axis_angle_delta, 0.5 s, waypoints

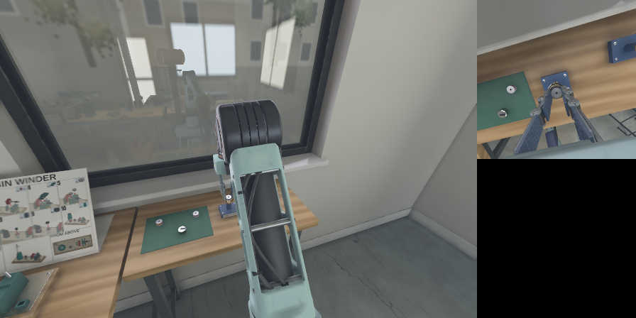R 559 -111 101, -1 -1 -100, -12 -99 1, 24. Base. Camera 3 97 592, 80 -37 -48, -42 -91 0

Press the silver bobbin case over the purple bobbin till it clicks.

position: 0.0 0.0 0.0; rotation: 0.39 0.92 0.00 0.2; gripper: 4.1
base: 0.0 0.0 0.0
